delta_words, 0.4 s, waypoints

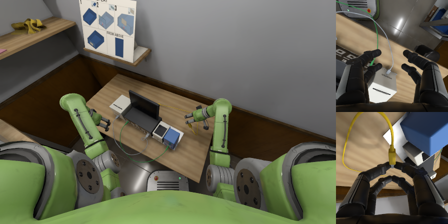R 134 654 354, -49 85 19, -83 -38 -41, 2, tips 19 -8 146, 18 11 146, -18 4 146, -18 -6 146. L -414 642 294, 0 100 0, -100 0 0, 48, tips 19 32 147, 18 -32 147, -18 -32 147, -18 32 146. Base. Camera 808, 0 85 53, 100 0 0

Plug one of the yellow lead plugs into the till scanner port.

R right 0 tipaway 0 close 2t500511494i501482491m500482490r500518491 L away 1 tipnear 1 open 1t500500500i500500500m500500500r500500500 B388500500
